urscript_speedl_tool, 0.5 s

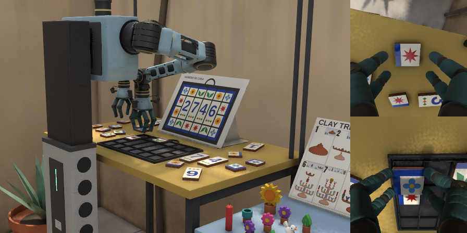R -135 395 1831, 0 100 0, 68 0 -73, 45, tips 19 -31 131, 19 31 131, -19 30 131, -19 -31 131. L -249 394 2152, 0 100 0, 61 0 79, 62, tips 19 39 130, 19 -39 131, -19 -39 131, -19 38 131. Base. Camera 442, 0 19 98, 100 -1 0

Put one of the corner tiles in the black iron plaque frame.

speedl(in_tool([0.003, 0.002, 0.036, 0.00, 0.00, 0.00]), a=5) # right
rq_move(186) # right
set_thumb([0.000, 0.000, 0.000]) # right
set_index([0.000, 0.000, 0.000]) # right
set_middle([0.000, 0.000, 0.000]) # right
set_ring([0.000, 0.000, 0.000]) # right
speedl(in_tool([0.010, -0.005, 0.033, 0.00, 0.00, -0.02]), a=5) # left
rq_move(114) # left
set_thumb([0.000, 0.000, 0.000]) # left
set_index([0.000, 0.000, 0.000]) # left
set_middle([0.000, 0.000, 0.000]) # left
set_ring([0.000, 0.000, 0.000]) # left
set_base([0.000, 0.000, 0.000])
